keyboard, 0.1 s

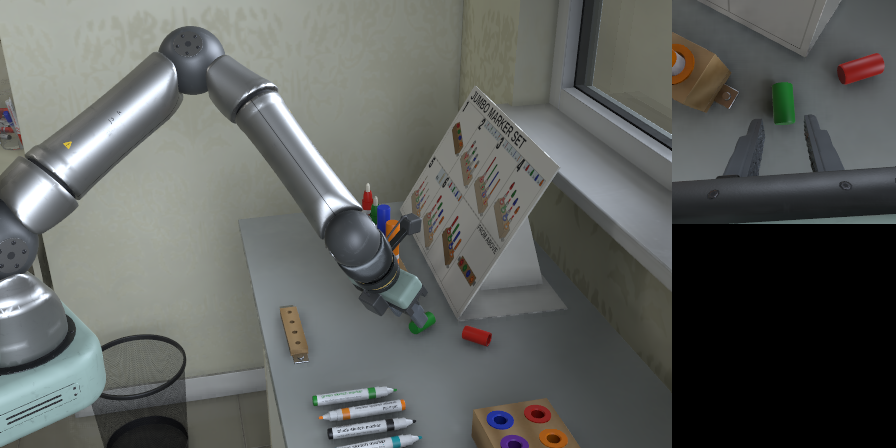R 99 716 1083, 40 83 40, 70 0 -71, 36. Base. Camera 763, -1 46 89, 100 2 0

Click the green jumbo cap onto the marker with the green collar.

> d3 f6 w3
